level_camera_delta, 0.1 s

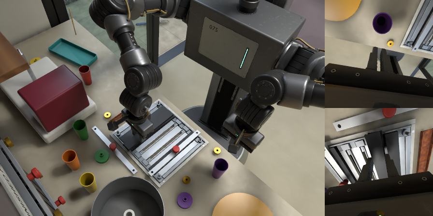R -58 833 466, 0 100 1, -68 0 73, 29. L 252 764 388, 0 100 0, -69 0 72, 8. Base. Camera 886, 3 82 58, 100 -3 0

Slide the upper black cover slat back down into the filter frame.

R512491491500500500495 L500500500500500500501 B500500500
